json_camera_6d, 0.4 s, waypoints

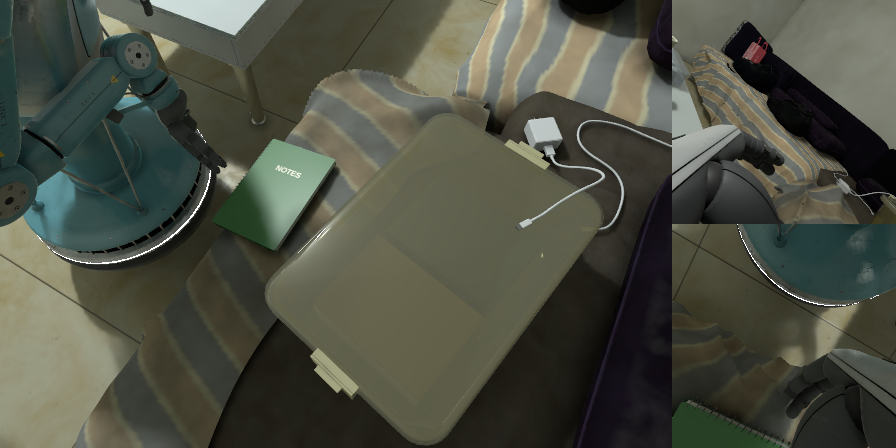R -224 -114 832, 70 70 12, -21 5 98, 48, tips 15 15 124, 21 78 125, 4 78 125. L -322 -452 889, 65 71 -25, -75 60 -27, 96, tips 15 12 123, 21 -106 124, 4 -106 125. Camera 714, -6 -44 -89
{"right": {"position": [-0.224, -0.114, 0.832], "rotation": [-0.676, 0.713, -0.185, -0.214, 0.050, 0.975], "gripper": 0.048, "thumb": [0.015, 0.015, 0.124], "index": [0.021, 0.078, 0.125], "middle": [0.004, 0.078, 0.125]}, "left": {"position": [-0.322, -0.452, 0.889], "rotation": [0.046, -0.365, -0.930, -0.755, 0.597, -0.272], "gripper": 0.096, "thumb": [0.015, 0.012, 0.123], "index": [0.021, -0.106, 0.124], "middle": [0.004, -0.106, 0.125]}}

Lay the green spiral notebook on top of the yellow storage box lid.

{"right": {"position": [-0.206, -0.098, 0.861], "rotation": [-0.486, 0.795, -0.364, -0.242, 0.278, 0.929], "gripper": 0.048, "thumb": [0.015, 0.015, 0.124], "index": [0.021, 0.078, 0.125], "middle": [0.004, 0.078, 0.125]}, "left": {"position": [-0.322, -0.452, 0.889], "rotation": [0.046, -0.365, -0.930, -0.755, 0.597, -0.271], "gripper": 0.096, "thumb": [0.015, 0.012, 0.123], "index": [0.021, -0.106, 0.124], "middle": [0.004, -0.106, 0.125]}}
